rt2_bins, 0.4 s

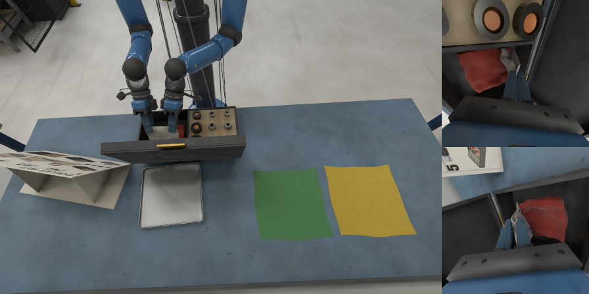R 478 -191 125, 57 -1 -82, -82 9 -57, 12. L 488 -99 126, 53 -24 -81, 82 -9 56, 4. Base. Camera 931 80 788, -46 0 -89, 8 100 -4

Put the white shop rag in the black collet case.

0 126 128 126 128 128 130 237 125 128 127 128 128 130 255 128 128 128
